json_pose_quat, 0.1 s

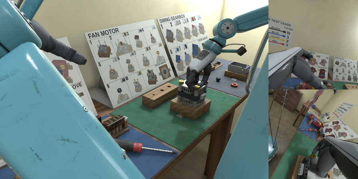R 396 -197 106, 0 0 -100, 31 95 0, 4, tips 14 33 106, 19 59 108, 6 44 66. L 357 352 373, 32 -80 -50, -95 -30 -13, 96, tips 15 12 123, 21 -106 124, 4 -106 125. Base. Camera 6 528 484, 62 -65 -43, -72 -69 2
{"right": {"position": [0.396, -0.197, 0.106], "rotation": [0.001, -0.156, -0.988, 0.001], "gripper": 0.004, "thumb": [0.014, 0.033, 0.106], "index": [0.019, 0.059, 0.108], "middle": [0.006, 0.044, 0.066]}, "left": {"position": [0.357, 0.352, 0.373], "rotation": [0.249, 0.680, -0.537, 0.434], "gripper": 0.096, "thumb": [0.015, 0.012, 0.123], "index": [0.021, -0.106, 0.124], "middle": [0.004, -0.106, 0.125]}, "base": [0.000, 0.000, 0.000]}

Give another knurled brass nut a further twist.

{"right": {"position": [0.397, -0.199, 0.106], "rotation": [0.001, -0.169, -0.986, 0.001], "gripper": 0.000, "thumb": [0.020, 0.051, 0.096], "index": [0.022, 0.041, 0.097], "middle": [0.006, 0.044, 0.064]}, "left": {"position": [0.357, 0.351, 0.372]}}
